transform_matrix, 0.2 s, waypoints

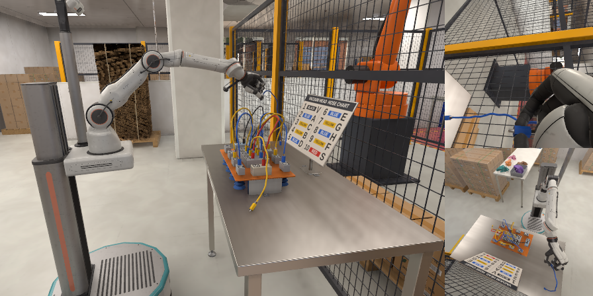R 952 50 1200, 66 -27 -70, 46 88 10, 0, tips 19 52 153, 26 79 158, 9 65 88, -15 62 79, -31 60 72. Base. Camera 205 -1385 1368, 31 91 -28, 95 -32 -1
matrix: -0.596 0.457 0.660 0.952 0.385 0.884 -0.265 0.050 -0.705 0.096 -0.703 1.200; gripper: 0.000; thumb: 0.019 0.052 0.153; index: 0.026 0.079 0.158; middle: 0.009 0.065 0.088; ring: -0.015 0.062 0.079; little: -0.031 0.060 0.072
base: 0.000 0.000 0.000

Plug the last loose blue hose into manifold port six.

matrix: -0.631 0.457 0.627 0.927 0.397 0.885 -0.245 0.067 -0.667 0.094 -0.739 1.185; thumb: 0.026 0.075 0.142; index: 0.031 0.056 0.143; middle: 0.009 0.064 0.088; ring: -0.015 0.062 0.078; little: -0.031 0.060 0.071
